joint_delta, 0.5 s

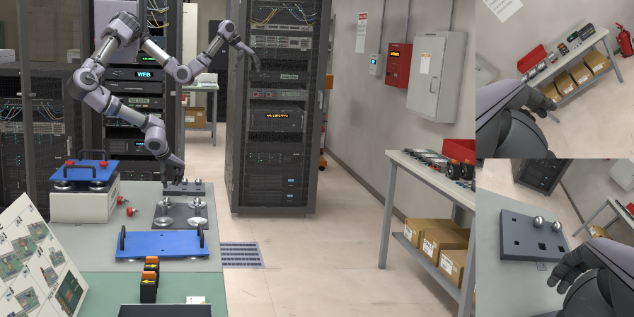R joints -40 45 106 74 -36 -59, 224 -394 86, 0 0 -100, 67 74 0, 39, tips 15 19 124, 23 74 125, 5 74 126, -11 40 61, -27 39 54. L joints 45 -18 98 -19 -106 -3, 604 168 506, 0 0 -100, -100 0 0, 96, tips 15 12 123, 26 -105 124, 5 -106 125, -16 -106 122, -40 -102 103. Torso joints 739. Base. Camera 185 -2383 668, 15 96 -23, 99 -14 4

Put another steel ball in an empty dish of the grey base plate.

R584250579216316594501t500499500i500500500m500500500r500500504l500499504 B500500500
